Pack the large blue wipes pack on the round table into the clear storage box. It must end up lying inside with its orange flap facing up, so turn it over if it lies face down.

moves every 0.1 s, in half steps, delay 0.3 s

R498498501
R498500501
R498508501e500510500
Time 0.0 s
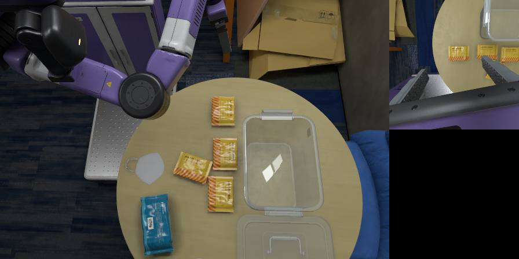C568 R510687405520598497518493402110e463651336

R497518499e500522500
R497526499e500532500
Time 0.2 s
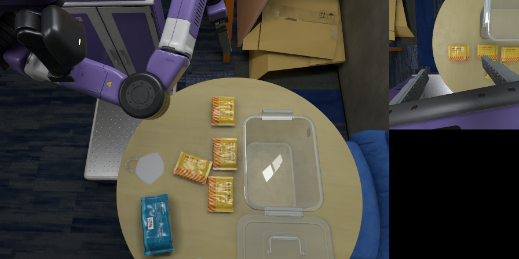C568 R510688405520598497518493402110e463651336

R497534502e500538500
R497544502e500544500
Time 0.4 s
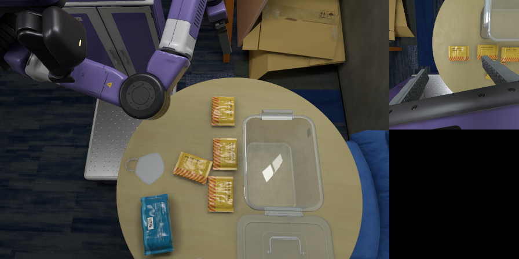C568 R510690405520598497518493402110e463653336

R498552501e499548498
R497548499e499548498
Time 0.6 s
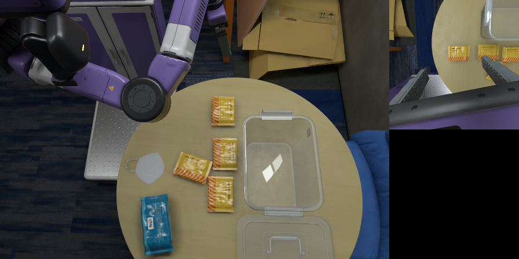C568 R510694405520598497518493402110e462657336

R497544499e500546500
R498540501e500544500
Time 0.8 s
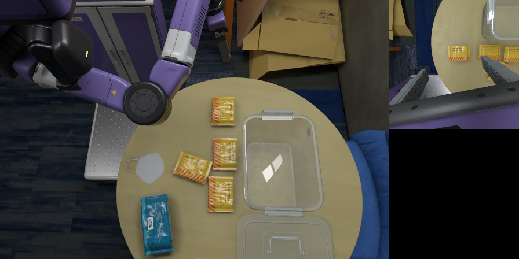C568 R510698405520598497518493402110e462660336

R498540501e500542500
R498540501e500542500
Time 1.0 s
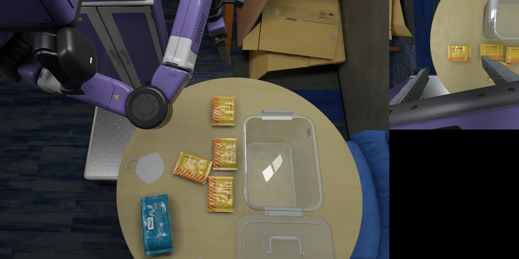C568 R510705405520598497518493402110e462668336

R498540501e500544500
R498540501e500544500
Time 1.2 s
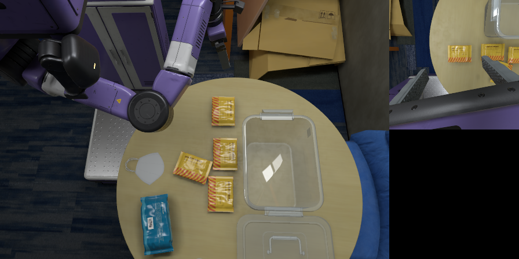C568 R510710405520598497518493402110e462673336

R498542501e500544500
R497542499e500544500
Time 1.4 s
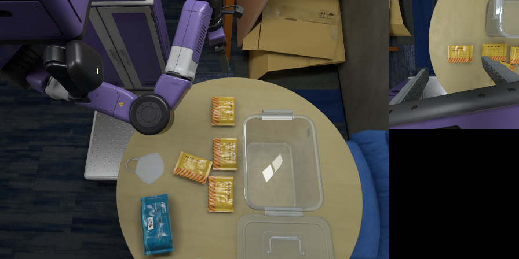C568 R510715405520598497518493402110e462677336

R497540499e500544500
R498538501e500542500
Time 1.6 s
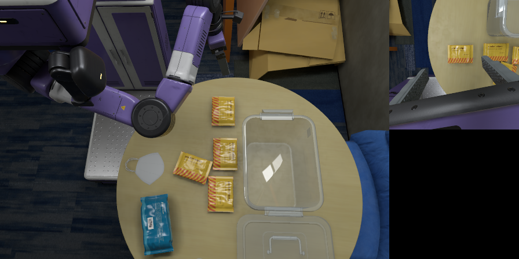C568 R510720405520598497518493402110e462682336

R498538501e500540500
R498536501e500540500
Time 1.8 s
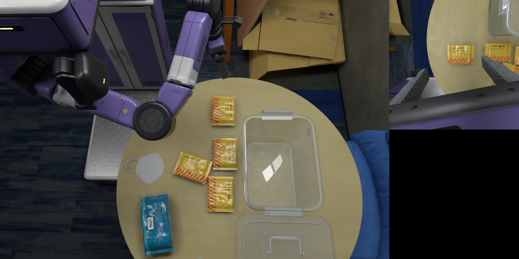C568 R510724405520598497518493402110e462687336

R498538501e500542500
R497540502e500542500
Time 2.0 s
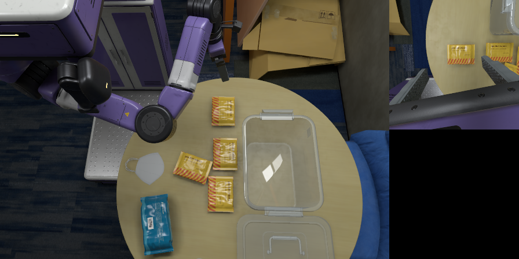C568 R510729405520598497518493402110e462692336

R498540501e500542500
R498538501e500542500
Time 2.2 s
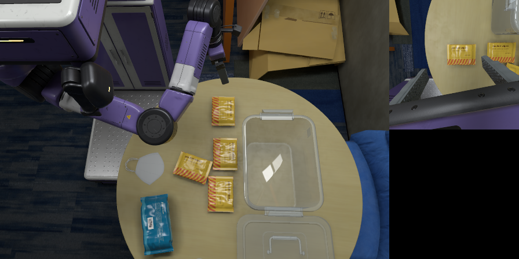C568 R510733405520598497518493402110e462696336

R498534501e500540500
R497526499e501534502
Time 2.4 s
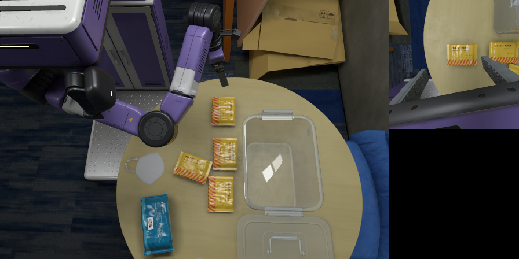C568 R510738405520598497518493402110e462701336

R497518499e501524502
R498508501e501512502
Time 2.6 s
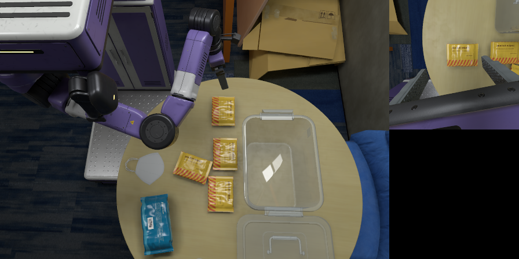C568 R510742405520598497518493402110e462705336

hold
hold
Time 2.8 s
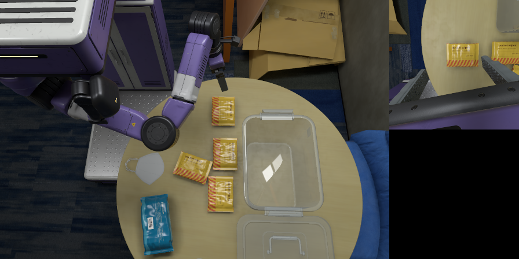C568 R510745405520598497518493402110e462708336

R492502490498496501500
R486504478496492500500
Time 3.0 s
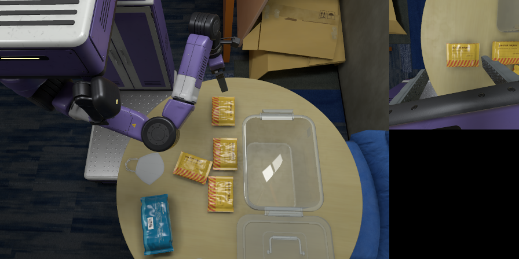C568 R510745405520598497518493402110e463708336

R475508459491486500500
R467514441488480502500e477488446
